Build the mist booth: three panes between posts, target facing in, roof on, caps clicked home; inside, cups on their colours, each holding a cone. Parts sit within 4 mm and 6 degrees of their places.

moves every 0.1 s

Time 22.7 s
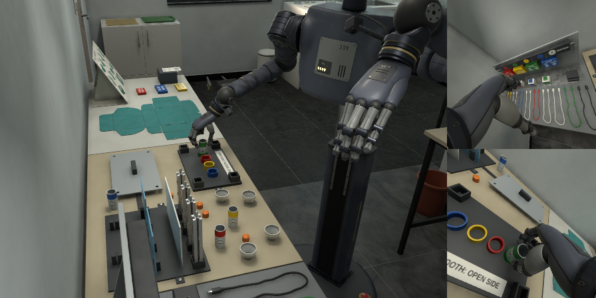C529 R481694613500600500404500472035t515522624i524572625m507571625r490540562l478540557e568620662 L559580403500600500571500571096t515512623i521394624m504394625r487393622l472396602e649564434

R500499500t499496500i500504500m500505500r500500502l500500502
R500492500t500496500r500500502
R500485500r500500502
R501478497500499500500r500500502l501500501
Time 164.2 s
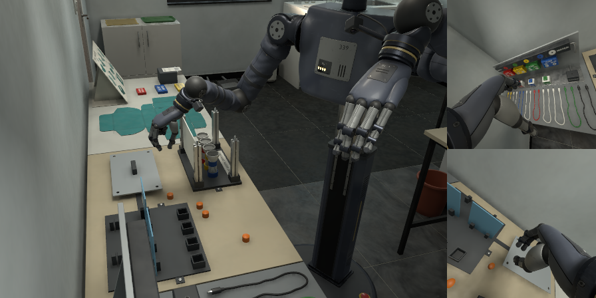C529 R452658538494600498405494469019t515530625i524564625m506563626r490540566l479539560e517645608 L559580402500600500571500571096t515512623i521394624m504394625r487393622l472396602e649564434

R483506452500501498500
R483507452501501498500
R484508453501501498500
R484510455500501498500
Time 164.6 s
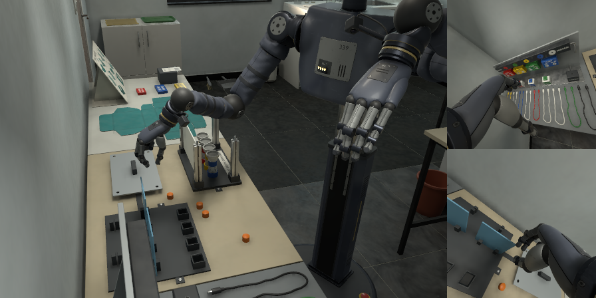C529 R445661516498600500404498470019t515530625i524564625m506563626r490540566l479539560e510642587 L560580402500600500571500571096t515512623i521394624m504394625r487393622l472396602e649564434

R485512459500501498500
R490513470
R494513483
R498510493
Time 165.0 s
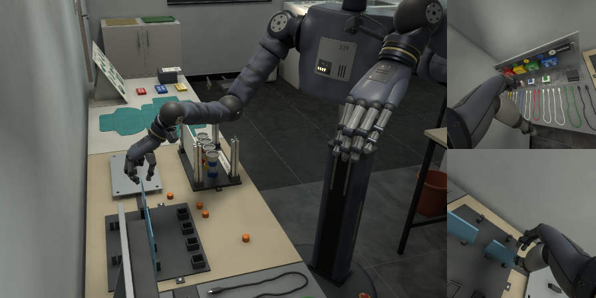C529 R440666503500600501404500471019t515530625i524564625m506563626r490540566l479539560e507638574 L559580402500600500571500571096t515512623i521394624m504394625r487393622l472396602e649564434

hold
R500501501
hold
hold
hold
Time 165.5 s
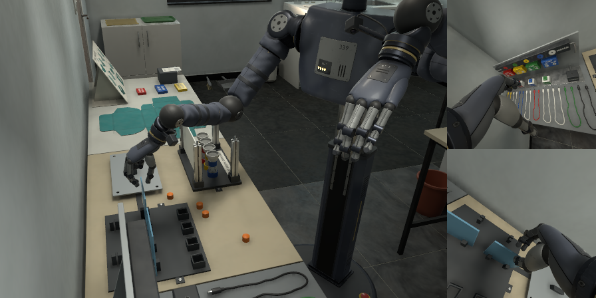C529 R440667502500600500404500471019t515530625i524564625m506563626r490540566l479539560e508638574 L559580402500600500571500571096t515512623i521394624m504394625r487393622l472396602e649564434

hold
hold
R500500501
R500501501
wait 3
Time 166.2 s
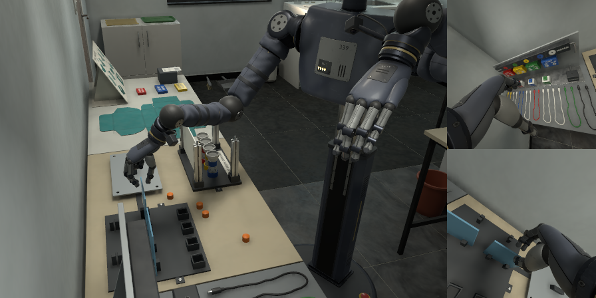C529 R440668502500600500404500471019t515530625i524564625m506563626r490540566l479539560e508638574 L559580402500600500571500571096t515512623i521394624m504394625r487393622l472396602e649564434

R500505500500501499500
R500512500
R500517500
R500519500
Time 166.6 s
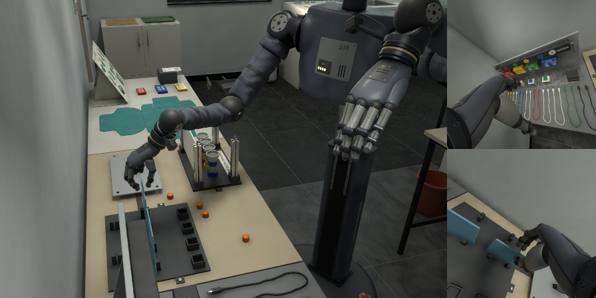C529 R440672502501600500404501472019t515530625i524564625m506563626r490540566l479539560e509639574 L560580402500600500571500571096t515512623i521394624m504394625r487393622l472396602e649564434

R500517500
R500513500
R501508500
hold
